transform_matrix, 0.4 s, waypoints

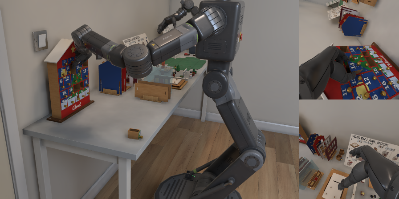R 382 -461 337, 0 50 -86, 100 0 0, 96, tips 15 -12 123, 21 106 124, 4 106 125, -13 107 122, -28 104 102. L 602 255 245, 63 0 -78, 1 100 1, 19, tips 16 -22 124, 15 -68 126, 6 -45 62, -10 -43 56, -22 -41 51. Base. Camera -179 1388 587, 32 -88 -35, -94 -35 3
right matrix: -0.002 1.000 -0.002 0.382 0.865 0.002 0.502 -0.461 0.502 -0.001 -0.865 0.337; gripper: 0.096; thumb: 0.015 -0.012 0.123; index: 0.021 0.106 0.124; middle: 0.004 0.106 0.125; ring: -0.013 0.107 0.122; little: -0.028 0.104 0.102
left matrix: -0.779 0.011 0.627 0.602 0.012 1.000 -0.003 0.255 -0.627 0.005 -0.779 0.245; gripper: 0.019; thumb: 0.016 -0.022 0.124; index: 0.015 -0.068 0.126; middle: 0.006 -0.045 0.062; ring: -0.010 -0.043 0.056; little: -0.022 -0.041 0.051
base: 0.000 0.000 0.000

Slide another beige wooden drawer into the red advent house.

right matrix: -0.001 1.000 -0.003 0.383 0.865 0.003 0.503 -0.461 0.503 -0.002 -0.865 0.337
left matrix: -0.779 0.011 0.627 0.609 0.012 1.000 -0.003 0.254 -0.627 0.005 -0.779 0.245; gripper: 0.022; thumb: 0.016 -0.020 0.124; index: 0.015 -0.069 0.126; middle: 0.006 -0.044 0.063; ring: -0.010 -0.042 0.057; little: -0.021 -0.041 0.052
